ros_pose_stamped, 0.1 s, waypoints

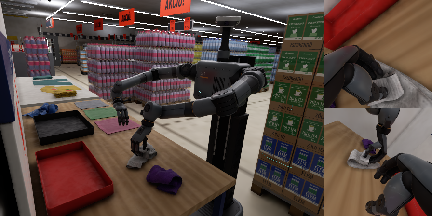R 514 -327 102, 10 33 -94, 26 90 34, 50, tips 17 13 123, 27 80 125, 6 80 125, -16 80 121. L 548 -83 41, -24 -2 -97, -97 -7 24, 26, tips 17 -26 123, 25 -69 125, 6 -69 124, -14 -67 121. Base. Camera 1026 654 537, -61 -74 -29, -78 63 4
right_pose: {position: {x: 0.5143, y: -0.3269, z: 0.1016}, orientation: {x: 0.139, y: 0.975, z: 0.172, w: 0.024}}
right_gripper: {position: 0.0502}
right_thumb: {thumb_x: 0.0166, thumb_y: 0.0134, thumb_z: 0.1233}
right_index: {index_x: 0.0266, index_y: 0.0799, index_z: 0.1246}
right_middle: {middle_x: 0.0056, middle_y: 0.0802, middle_z: 0.1246}
right_ring: {ring_x: -0.0155, ring_y: 0.0800, ring_z: 0.1209}
left_pose: {position: {x: 0.5479, y: -0.0830, z: 0.0414}, orientation: {x: 0.728, y: -0.675, z: -0.080, w: 0.088}}
left_gripper: {position: 0.0264}
left_thumb: {thumb_x: 0.0170, thumb_y: -0.0260, thumb_z: 0.1235}
left_index: {index_x: 0.0255, index_y: -0.0685, index_z: 0.1245}
left_middle: {middle_x: 0.0056, middle_y: -0.0694, middle_z: 0.1244}
left_ring: {ring_x: -0.0144, ring_y: -0.0672, ring_z: 0.1210}
base: {forward: 0.0000, left: 0.0000, turn_left: 0.000}

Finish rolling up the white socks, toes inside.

right_pose: {position: {x: 0.5148, y: -0.3260, z: 0.1014}, orientation: {x: 0.132, y: 0.976, z: 0.171, w: 0.026}}
right_gripper: {position: 0.0505}
right_thumb: {thumb_x: 0.0166, thumb_y: 0.0131, thumb_z: 0.1233}
right_index: {index_x: 0.0262, index_y: 0.0801, index_z: 0.1246}
right_ring: {ring_x: -0.0152, ring_y: 0.0802, ring_z: 0.1209}
left_pose: {position: {x: 0.5465, y: -0.0829, z: 0.0412}, orientation: {x: 0.726, y: -0.673, z: -0.098, w: 0.106}}
left_gripper: {position: 0.0246}
left_thumb: {thumb_x: 0.0170, thumb_y: -0.0285, thumb_z: 0.1236}
left_index: {index_x: 0.0256, index_y: -0.0681, index_z: 0.1245}
left_middle: {middle_x: 0.0056, middle_y: -0.0695, middle_z: 0.1244}
left_ring: {ring_x: -0.0144, ring_y: -0.0641, ring_z: 0.1210}
